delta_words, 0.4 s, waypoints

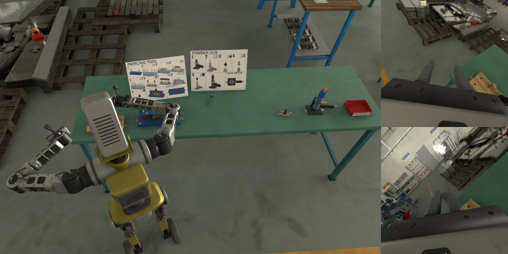R -591 1266 1192, -96 18 20, 26 43 86, 17. L -797 1272 944, -65 53 55, 64 0 76, 48. Base. Camera 1518, -1 79 61, 100 1 0

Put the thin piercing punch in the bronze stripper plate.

R right 123 up 67 away 61 tipaway 5 cw 16 tipleft 15 close 17 L right 0 B500500500
